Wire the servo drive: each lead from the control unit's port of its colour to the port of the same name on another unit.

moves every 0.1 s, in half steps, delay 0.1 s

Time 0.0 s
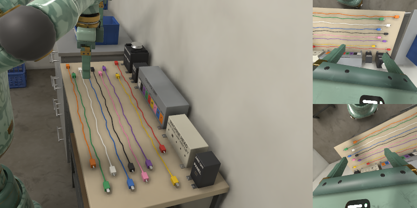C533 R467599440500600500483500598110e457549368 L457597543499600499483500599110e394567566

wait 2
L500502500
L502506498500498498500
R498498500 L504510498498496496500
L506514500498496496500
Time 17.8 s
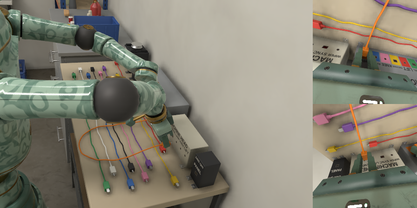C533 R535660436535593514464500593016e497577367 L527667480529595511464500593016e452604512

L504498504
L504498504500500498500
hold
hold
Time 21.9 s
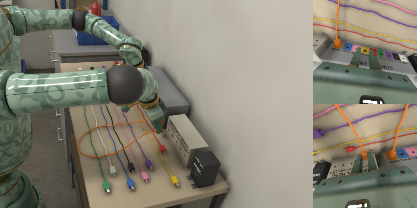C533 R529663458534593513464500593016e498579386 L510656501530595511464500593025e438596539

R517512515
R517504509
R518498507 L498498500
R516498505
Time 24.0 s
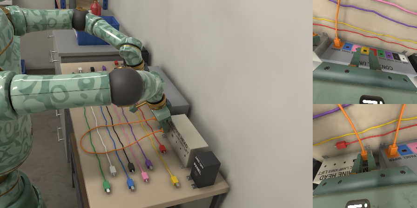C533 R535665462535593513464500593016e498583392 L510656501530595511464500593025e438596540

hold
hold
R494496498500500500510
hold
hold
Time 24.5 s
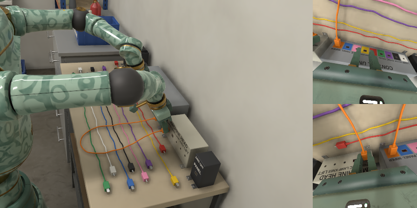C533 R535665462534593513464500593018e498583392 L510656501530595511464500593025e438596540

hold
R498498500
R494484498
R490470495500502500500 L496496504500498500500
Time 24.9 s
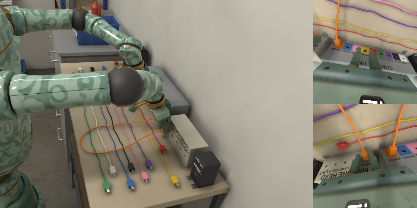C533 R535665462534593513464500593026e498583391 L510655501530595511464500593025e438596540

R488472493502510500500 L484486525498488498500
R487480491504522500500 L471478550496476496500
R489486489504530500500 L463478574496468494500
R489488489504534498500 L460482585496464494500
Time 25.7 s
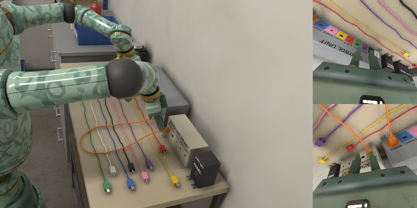C533 R531658457538592505499495600026e497577390 L499650525531593519434507575025e422594554

R497492480504536498500 L466496594496462494500
R499496480504538498500 L466498594498462494500
R503498482506538498500 L466500594498462494500
R505500482506538500500 L466502594496462494500
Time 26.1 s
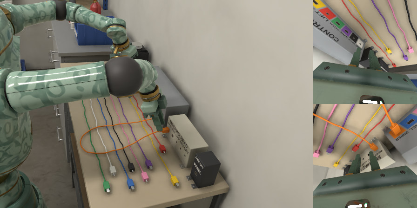C533 R530656453539592498527491596026e497576390 L491649546529592525416512552025e410595561

R505502480504538500500 L466504594496462494500
R505506482504536498500 L466506594498464494500
R505508484506536498500 L468508594498464494500
R505508484506538498500 L468510594497462492500
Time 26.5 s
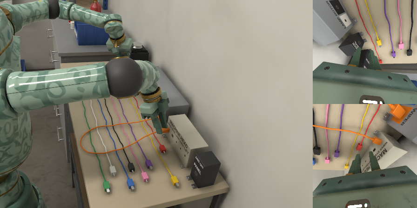C533 R532657450538592491552487584026e497577390 L484651566525592531405517527025e400596565

R505510486504538498500 L466512592497462492500
R505512488504536500500 L466516592498462494500
R503514490506536500500 L468520590498462494500
R503514490506536498500 L470524588498464494500
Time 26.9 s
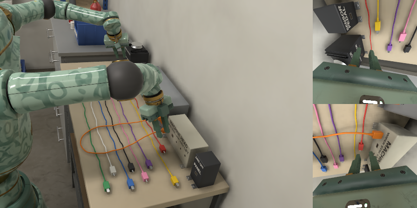C533 R533660447535592484574483566026e497580391 L477654586521591535403523498025e394598566

R501514492504534498500 L469530580498466494500
R500512496504532498500 L473534570498470494500
R500510496504526498500 L480536553498478494500
R498510496502518500500 L488532535500486496500
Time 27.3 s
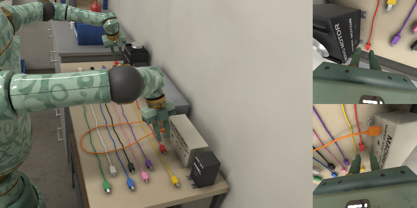C533 R533663445531593479588480544026e497583393 L470660604515591538407527473025e393601566

R498506498502508500500 L493518516
L498506504500498500500
hold
hold
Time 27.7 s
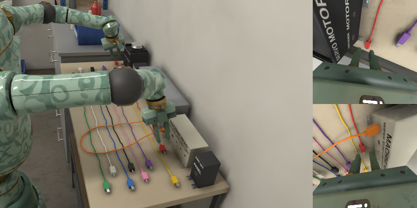C533 R533664445529593478591480536026e497584393 L469665609514591538410528467025e393603566

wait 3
L500496498
hold
L498498498
hold
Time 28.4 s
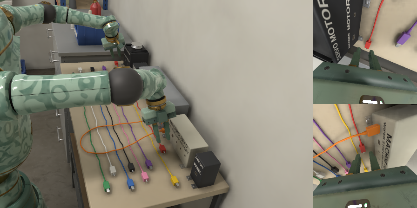C533 R533664445529593478591480536026e497584393 L469664609514591538410528467025e394603566

hold
R500514498500502500500 L500512504
R502526498 L500526506
R502532498500502498500 L500534504
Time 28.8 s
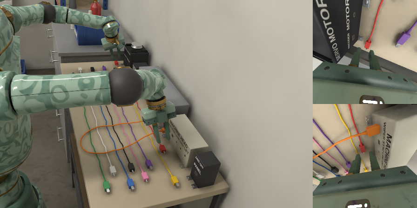C533 R533665445529593478591480536026e497585394 L469665609514591538410528467025e394603566

R500532498 L500534502
R498528500 L498528500
R498520500 L498522498
R498510500 L500512498
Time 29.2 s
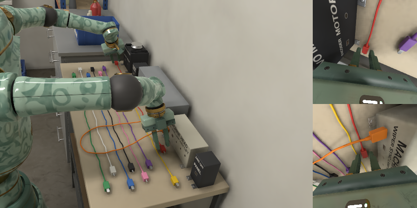C533 R534672445530593478591479535026e498590395 L469673610514591538410528467025e395606565

hold
hold
R500504500500500500474 L500498500502502500475
hold
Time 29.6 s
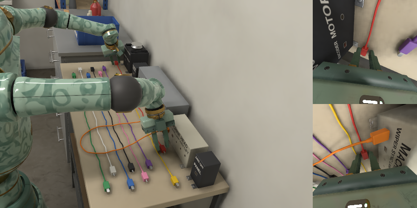C533 R534673445530593478591479535026e498590395 L469674610514591538410528467025e395607565

L498500500500500500500
hold
R498502498 L500502500
R498494498 L500494500
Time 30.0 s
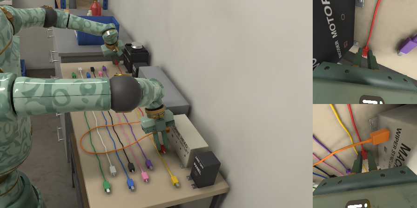C533 R534673445530593478591479535017e497590395 L469674610515591539410529468016e395607565

R500488500 L500486500
R500488500 L498486500
hold
hold
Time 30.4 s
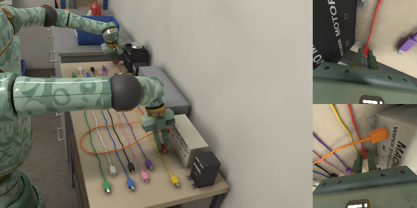C533 R534671445530593478591479535016e498589395 L469672609514591539410528467016e395606565

hold
hold
R494486496500496500500 L497476492
R492472493498490502500 L495454482500504500500
R491464491496478502500 L496442466502518502500
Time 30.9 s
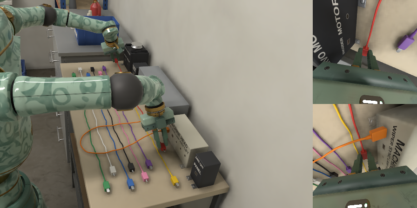C533 R533670444530593478591479537016e498588394 L469669609515591539410528468016e394605566

R493466489496470502500 L503446452502530506500
R493468487496466502500 L510452439501534508500
R495468484496464504500 L517460431503536508500
R497470480496464504500 L519468427504536506500
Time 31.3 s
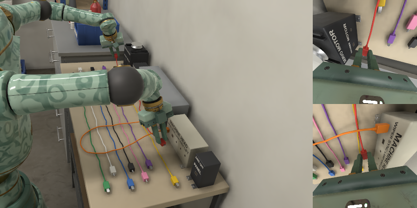C533 R532662442534592483580482557016e498581389 L470658597519591537404525489016e389600567

R497472478496464504500 L519474423502536506500
R500474476494464502500e499484456 L521478421501538508500
R502476474494464502500e499488458 L525482422503538508500
R504482470496466504500e497486458 L525486422504536506500
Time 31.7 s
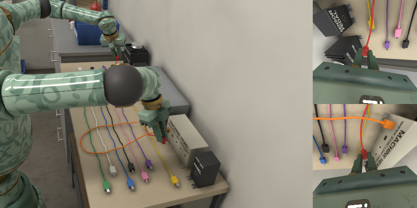C533 R532656437536593489561486578016e498576380 L474653581524591533403520517016e389597567

R506484468496466504500 L527488422502536506500
R506486468496464502500 L525492422501536508500
R508488468496464502500 L527494420503536508500
R510492469496464502500 L529496420504536506500
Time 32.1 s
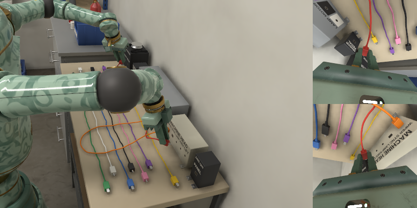C533 R533653431537593495539489592016e497573370 L480651564527592528411514543016e395596566

R510494467494464502500 L529498422502536506500
R510498469494464504500 L527502422502536506500
R514502469496466504500 L529504422504538506500
R516504469496466502500 L531506422504538506500
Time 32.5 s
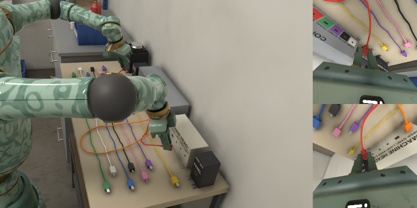C533 R536653424535594501512494599016e495572361 L487651547530593522425509566016e403596564

R516508471496464502500e494512464 L531508424502536506500
R518510475496464502500e494524466 L533512426502536506500
R520514477496464502500e498524476 L535516428503536508500
R519516483496466502500e499518486 L535522434504534506500
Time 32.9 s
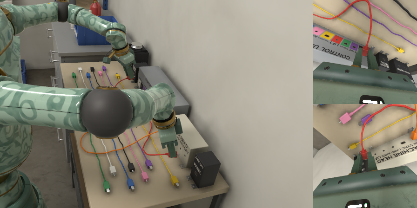C533 R540655418533594507486497599016e494575354 L494653531530594515446504584016e414596559

R519518489496470502500 L532526444502530504500
R518520495496476500500 L529530464502520504500
R516516499498484500500 L523528482502512502500
R508510501 L513518491
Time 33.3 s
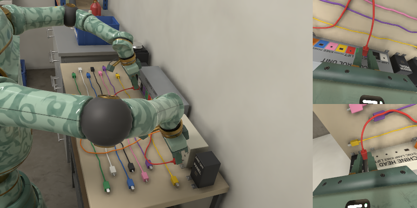C533 R544659416530595511466500594016e494579352 L501659521529595512463500593016e424598553

L504504498
hold
hold
hold
hold
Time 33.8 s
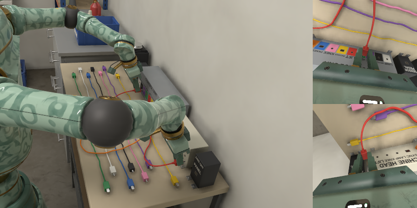C533 R545660416529595511464500593016e494580352 L502661521529595511464500593016e426599551

hold
L498500500
L498500502
hold
L498498500
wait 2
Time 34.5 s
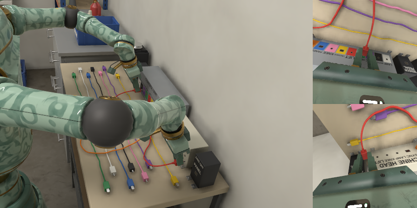C533 R545660416529595511464500593016e494580352 L502661521529595511464500593016e425599551

R488504527510498505500 L508504470494500498500
R481510551518498507500 L518512445488500495500
R493520550518500507500 L523522451488500495500
R508526537514500505500 L526528472492500497500
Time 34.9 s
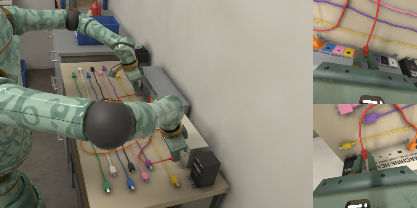C533 R542661423526595519464491593016e495582354 L505663514531595507464505593016e428601549

R514518523 L525520492
R517504511 L522506503
R516496507 L516498505
R516498505502500498500 L514498505500500498500
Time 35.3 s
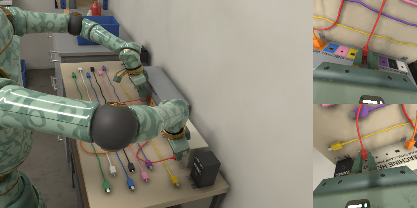C533 R546665428524594523464487592016e497586357 L510666512532595504464508593016e431604546

R518500505 L518498507500500496500
R524498508502500496500 L523498510e507510492
R531498510 L529498512502500496500
R535498512 L533498514502500494500
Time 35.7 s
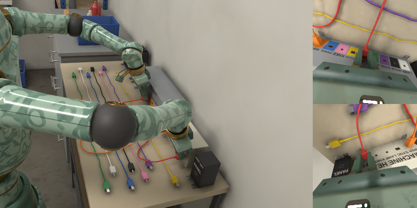C533 R548665428524594524464486592016e497587360 L512666513531595504464508593016e433605544

R535500512503500490500 L533500514503500490500
R525502510505500488500 L523500510503500488500
R516500505503500492500 L516500507503500492500
R506500502500500498500 L506498502500500498500
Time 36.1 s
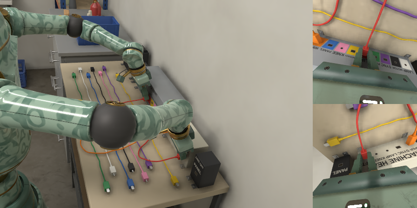C533 R549665429525594524464486592016e497588361 L513666513533594504464508593016e433605543

R504500502 L504500502
R506500502
hold
hold
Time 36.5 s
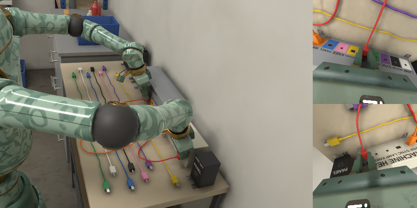C533 R549665429525594524464486592016e498587360 L513666513533594504464508593016e433605544

R502500500 L500498500
R496498498500500500500 L496498500
L496498498500500500500
hold
hold
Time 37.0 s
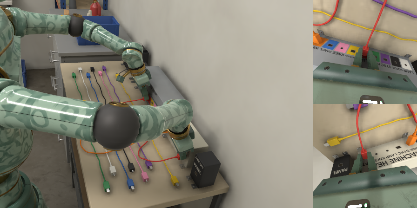C533 R549665429525594524464486592016e497587359 L513666513533594504464508593016e432605545

R496498498500500500510 L496498500500500500510
R496498498500500500509 L494498498500500500509
hold
R498500500
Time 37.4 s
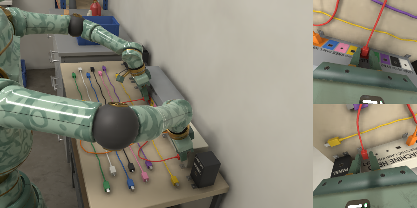C533 R549664428525594524464486592025e497587359 L513666513533594504464509593026e432605545

R496492500 L498492500
R492476497 L494476498
R486466495500506500500 L480460505500496500500
R482472493498516500500 L462456522500488502500
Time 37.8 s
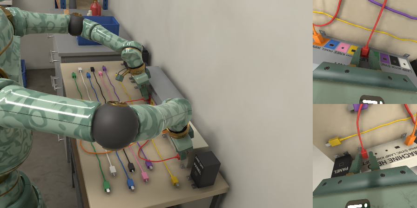C533 R548663428525594524464486592025e497585358 L512665513533594504464508593025e432604545

R480482493498526502500 L453460539500478502500
R480486493498532502500 L450468553500470502500
R480488493496536502500 L450474561500464502500
R480488493496538502500 L451478565500462502500
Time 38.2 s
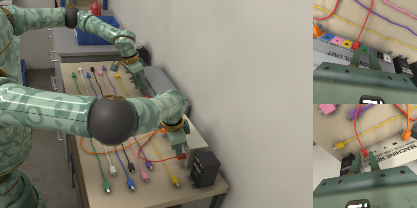C533 R544658427528594519477487597025e496581357 L504656519532594508454508588025e425598552

R480488495496538502507 L453484567502460502507
R478490495496538502500e501476520 L453486569502460504500
R478492495496538502500e501482518 L453490571500462504500
R476494496496538502500e501490514 L453494571500462502500
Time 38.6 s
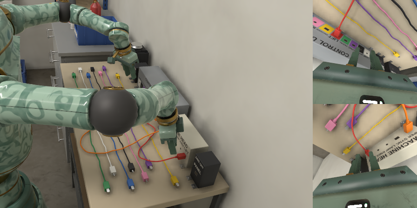C533 R540656425531595507509490599025e496577360 L493652535526595518428506569032e416595558

R476496496496538502500e503492520 L455496571502462502500
R476498496496538502500e503490522 L455498571502462502500
R476500498498536502500 L457500571502460502500
R476504498498536502500 L455504571502460504500
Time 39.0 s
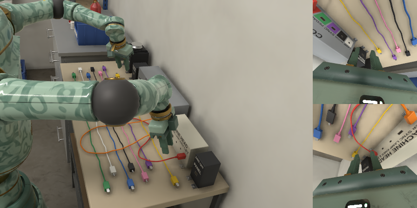C533 R535655424530595495537493593032e496575364 L483651550518595525411505545032e406594563

R478508499496538502500 L457504571500462502500
R478512499496538502500 L457508571500462502500
R480514499496538502500 L457512569502462502500
R484516499496538502500 L457514567502462502500
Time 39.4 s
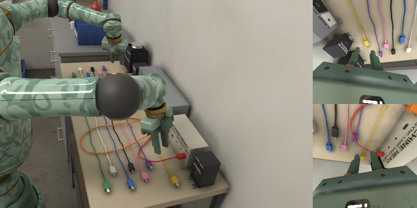C533 R530657424526595485562495579032e497575368 L473652566508595529402503517032e399594565

R486520499496538502500 L459518567502462502500
R488520499498536502500 L459524567502462502500
R488520497498536502500 L462530564502462502500
R490518497496534502500 L466534554502464502500
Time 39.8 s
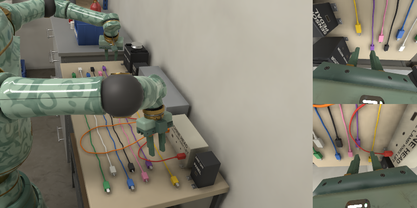C533 R527661424519595477581498558032e498578374 L465657580498595531401502489032e395596566

R492516499498528502500 L473536542500472502500
R494516500498520502500 L480536531500482502500
R496510498498512500500 L487526517502490500500
R498504498500506500500
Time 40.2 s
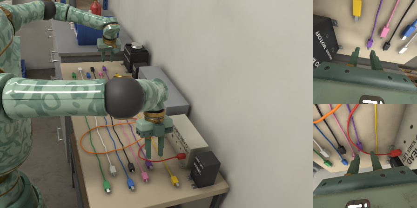C533 R525665424512595471592500539032e499582377 L459665590490595529405500468032e394599566

L498502500500498500500
hold
hold
L500498498
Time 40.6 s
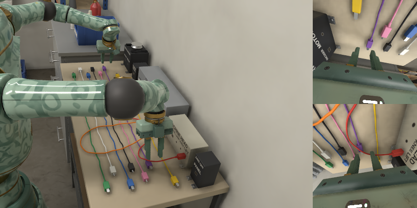C533 R525666424511595471593500537032e499582377 L458666591489595529406500465032e394600566

hold
hold
hold
R499500478500500500494
R499502458
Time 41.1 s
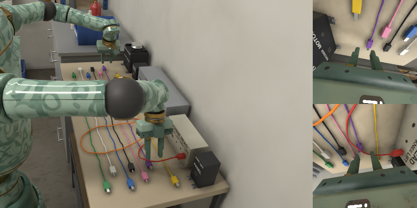C533 R525666423511595471593500537032e499582377 L458666591489595529406500465032e394599566

R499514456500502500500
R498526464
R499534480
R498534496
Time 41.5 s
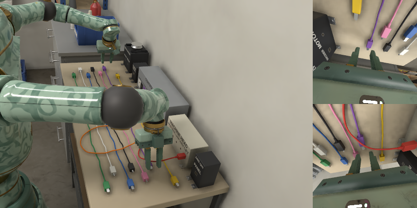C533 R525670415511595471593500536026e499583370 L458666591489595529406500465032e394599566

R491522521
R481512543
R480510555
R480500555
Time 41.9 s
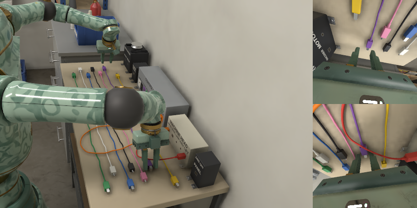C533 R523674421511595470593501536026e499586375 L458666591489595530406500465032e394600566

R479498549
R483496539
R497492512
R509486485500500500506
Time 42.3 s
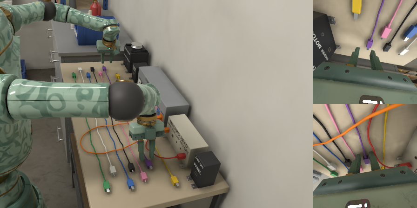C533 R519673430511595471593500536026e499587383 L458666591489595530406500465032e394599566

R518476471
R522468471
R521468479
R517472489
